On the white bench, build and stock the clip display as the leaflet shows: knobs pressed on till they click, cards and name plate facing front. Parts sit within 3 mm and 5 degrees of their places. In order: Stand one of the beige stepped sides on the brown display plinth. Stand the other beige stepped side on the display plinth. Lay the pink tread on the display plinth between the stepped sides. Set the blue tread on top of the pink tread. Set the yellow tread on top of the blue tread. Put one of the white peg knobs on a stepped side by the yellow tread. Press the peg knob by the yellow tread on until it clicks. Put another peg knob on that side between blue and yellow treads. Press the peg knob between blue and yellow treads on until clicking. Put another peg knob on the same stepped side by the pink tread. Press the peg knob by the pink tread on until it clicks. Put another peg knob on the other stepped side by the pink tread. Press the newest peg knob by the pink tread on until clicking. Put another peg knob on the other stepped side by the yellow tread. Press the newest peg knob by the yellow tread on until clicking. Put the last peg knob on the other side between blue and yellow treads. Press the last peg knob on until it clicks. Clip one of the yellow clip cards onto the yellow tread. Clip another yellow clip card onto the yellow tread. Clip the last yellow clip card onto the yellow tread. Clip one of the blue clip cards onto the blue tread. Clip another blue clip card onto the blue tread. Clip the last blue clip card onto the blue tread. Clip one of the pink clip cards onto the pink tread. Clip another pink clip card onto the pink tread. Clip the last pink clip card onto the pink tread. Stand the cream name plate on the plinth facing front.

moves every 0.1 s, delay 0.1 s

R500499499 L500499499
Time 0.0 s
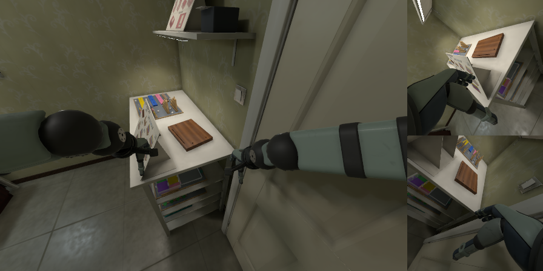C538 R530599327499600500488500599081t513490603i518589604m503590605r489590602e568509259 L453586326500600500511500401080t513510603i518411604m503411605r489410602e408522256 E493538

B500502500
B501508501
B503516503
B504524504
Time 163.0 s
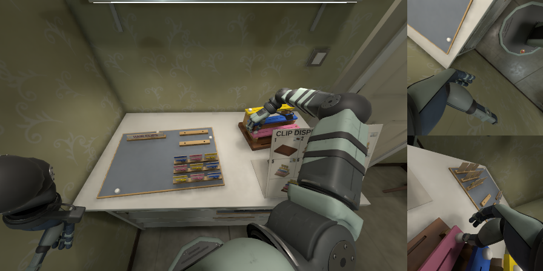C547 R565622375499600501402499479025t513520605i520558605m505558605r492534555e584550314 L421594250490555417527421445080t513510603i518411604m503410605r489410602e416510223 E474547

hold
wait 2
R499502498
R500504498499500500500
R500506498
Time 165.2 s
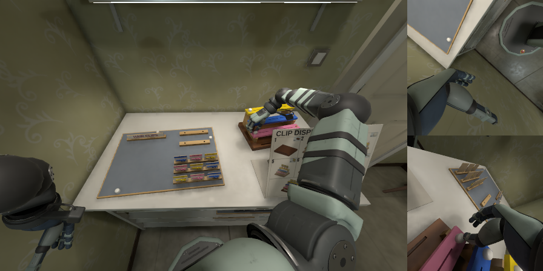C547 R566622374499600500402499479024t512522604i520558605m505558605r492534555e584550315 L421594250490555417527421445080t513510603i518411604m503410605r489410602e416510223 E474547

hold
hold
hold
hold
R499484498t501497500i500503500m500503500
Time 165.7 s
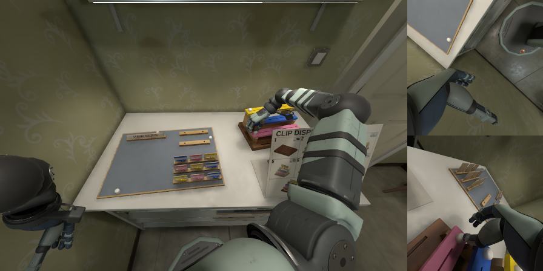C547 R565622374499600500402499479025t512521604i520558605m505558605r492534555e584550314 L421594250490555417527421445080t513510603i518411604m503410605r489410602e416510223 E474547

R496472498500499500500
R479474494499495499500
R461482489498491498500
R449490488498488497500t500499500
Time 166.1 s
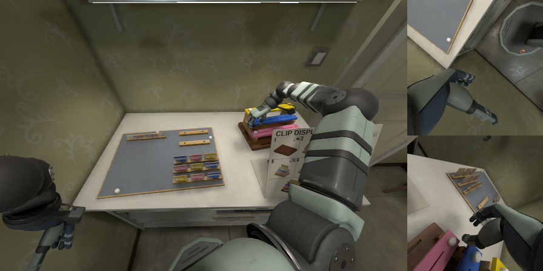C547 R559613373500600499404499474030t513518604i520561605m505561605r492534555e580543314 L421594250490555417527421445080t513510603i518411604m503410605r489410602e416510223 E474547

R447497487497487497500
R446499486496487498500
R447499487497488498500
R447499486497488498500
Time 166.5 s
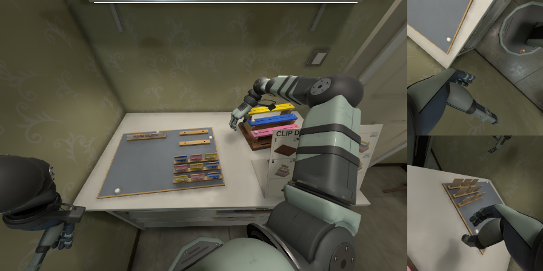C548 R537612368505600494411502455031t513518604i520561605m505561605r492534555e567539317 L421594250490555417527421445080t513510603i518411604m503410605r489410602e416510223 E474547

R447499485497488498500
R446499484498489499500
R447500484498490499500
R449501483498492499500
